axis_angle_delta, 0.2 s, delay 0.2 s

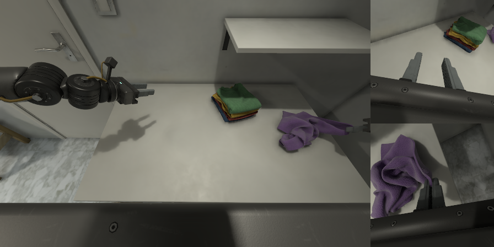R 421 -690 110, 47 3 -88, -17 -98 -12, 3. L 537 148 227, 62 -63 -47, -71 -70 0, 39. Base. Head 0 54. Camera 123 0 574, 58 0 -81, 0 -100 0

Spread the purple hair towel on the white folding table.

right position: -1.4 3.6 7.1; rotation: 0.15 -0.65 0.74 12.7; gripper: 0.3
left position: 0.0 0.0 0.0
base: 0.0 0.0 0.0
head: 0.0 -0.1
